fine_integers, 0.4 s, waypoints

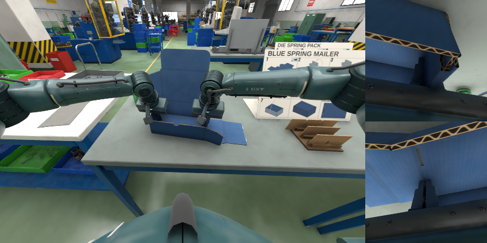R 510 -97 17, 25 -4 -97, 18 98 1, 3. L 550 110 22, 40 -7 -91, 18 98 0, 10. Base. Head 0 40. Camera 111 0 364, 77 0 -64, 0 -100 0
51047,-9651,1691,2674,28697,-271,258,55008,10955,2164,2437,27128,-456,977,0,0,0,3,7033

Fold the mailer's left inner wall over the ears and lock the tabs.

51157,-9752,426,2672,28853,-213,0,55162,10997,717,2363,27095,-308,848,-15,0,0,12,7030
